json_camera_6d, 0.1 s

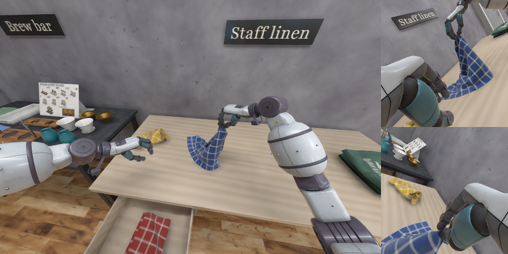R 178 -7 685, -22 63 74, -65 -66 37, 0, tips 17 55 150, 32 67 154, 5 68 154. L -228 141 652, 40 54 74, -69 71 -14, 28, tips 21 -34 153, 30 -82 155, 6 -82 154. Base. Head 9 35. Camera 1464, 0 -81 -58
{"right": {"position": [0.178, -0.007, 0.685], "rotation": [-0.727, 0.400, -0.558, -0.650, -0.664, 0.370], "gripper": 0.000, "thumb": [0.017, 0.055, 0.150], "index": [0.032, 0.067, 0.154], "middle": [0.005, 0.068, 0.154]}, "left": {"position": [-0.228, 0.141, 0.652], "rotation": [0.598, 0.457, -0.659, -0.693, 0.708, -0.138], "gripper": 0.028, "thumb": [0.021, -0.034, 0.153], "index": [0.030, -0.082, 0.155], "middle": [0.006, -0.082, 0.154]}, "base": [0.000, 0.000, 0.000], "head": [0.149, 0.619]}

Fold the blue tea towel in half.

{"right": {"position": [0.203, -0.004, 0.695], "rotation": [-0.734, 0.397, -0.552, -0.646, -0.660, 0.384], "gripper": 0.000, "thumb": [0.026, 0.085, 0.135], "index": [0.029, 0.044, 0.143], "middle": [0.007, 0.057, 0.148]}, "left": {"position": [-0.228, 0.141, 0.652], "rotation": [0.598, 0.457, -0.659, -0.693, 0.708, -0.138], "gripper": 0.028, "thumb": [0.021, -0.035, 0.153], "index": [0.030, -0.083, 0.154], "middle": [0.006, -0.082, 0.154]}, "base": [0.000, 0.000, 0.000], "head": [0.149, 0.619]}
